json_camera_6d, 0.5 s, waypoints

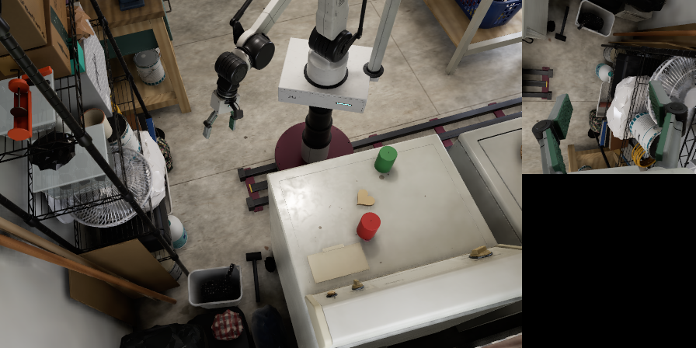R -142 -147 1397, -21 68 70, -77 32 -55, 92. Base. Camera 2375, -4 -47 -88
{"arm": {"position": [-0.142, -0.147, 1.397], "rotation": [0.598, 0.659, -0.456, -0.772, 0.322, -0.548], "gripper": 0.092}, "base": [0.000, 0.000, 0.000]}

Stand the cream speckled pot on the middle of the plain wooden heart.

{"arm": {"position": [-0.340, -0.239, 1.418], "rotation": [0.415, 0.777, -0.474, -0.848, 0.140, -0.512], "gripper": 0.092}, "base": [0.000, 0.000, 0.000]}
